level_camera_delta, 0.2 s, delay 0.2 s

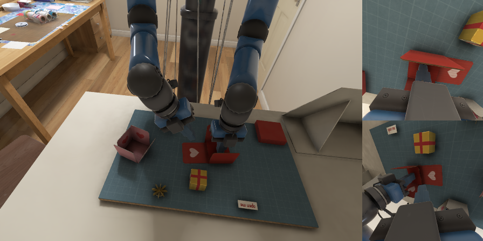R 56 420 336, 54 84 3, -84 54 -4, 0. L 164 500 341, 0 100 0, -100 0 -5, 0. Base. Camera 537, 5 73 68, 100 -6 0

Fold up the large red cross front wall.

R500500500500500500501 L522474501500500500501 B500500500
